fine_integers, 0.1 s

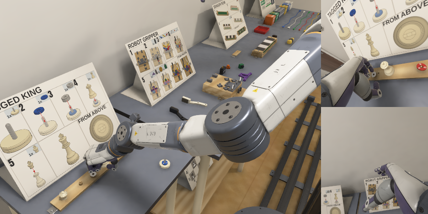R 576 -46 492, 39 65 -66, 91 -39 15, 96, tips 15 -12 123, 21 106 124, 4 106 125, -13 107 122, -28 104 102. L 570 501 42, 9 -6 -99, -91 -40 -6, 18, tips 17 -23 107, 17 -70 108, 6 -43 74, -10 -40 66, -21 -39 60. Camera 81 928 719, 44 -69 -57, -83 -56 3
57565,-4597,49188,-21176,-14937,-10793,9600,1494,-1201,12307,2112,10563,12425,394,10632,12533,-1255,10667,12163,-2813,10435,10223,56997,50148,4170,-26193,17199,-1723,1843,1663,-2340,10653,1680,-7017,10792,616,-4350,7422,-960,-4015,6618,-2129,-3945,5961

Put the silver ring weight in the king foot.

57597,-4582,49171,-21167,-14939,-10789,9600,1492,-1200,12307,2113,10562,12425,393,10631,12533,-1256,10666,12164,-2814,10435,10224,58497,51860,4161,-25158,18815,-502,1804,1690,-2328,10679,1723,-6952,10753,615,-4375,7483,-961,-4018,6631,-2091,-3968,5968
